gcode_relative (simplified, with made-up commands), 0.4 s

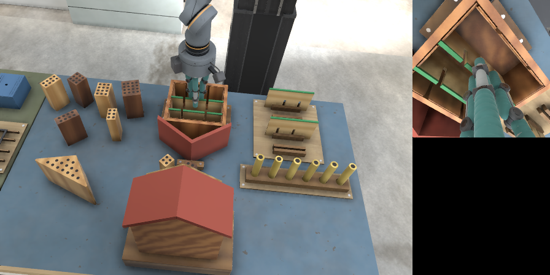R 485 -236 894, 0 1 -100, -100 0 0, 21. Base. Camera 1177 -196 1666, -58 0 -81, -8 100 6

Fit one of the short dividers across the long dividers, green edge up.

G91 G1 X4.9 Y32.9 Z31.6 A-0.2 B0.0 C0.1 S20.6
